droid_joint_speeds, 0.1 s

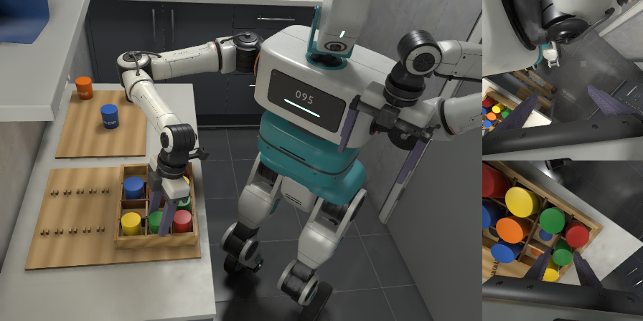R joints 84 38 -86 107 -108 92 -89, 487 -167 73, 21 -9 -97, 39 92 0, 57. L joints 5 132 45 129 -27 91 -123, 217 214 333, 0 0 -100, 0 100 0, 128. Torso joints 321. Base. Camera 933 326 911, -62 -38 -68, -59 80 9

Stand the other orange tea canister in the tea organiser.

[0.20, 0.02, 0.14, 0.07, 0.22, 0.21, 0.00, 0.55, 0.01, -0.01, 0.00, 0.01, 0.00, 0.00, 0.00, 0.00, 0.001, 0.000, 0.000, 0.00]
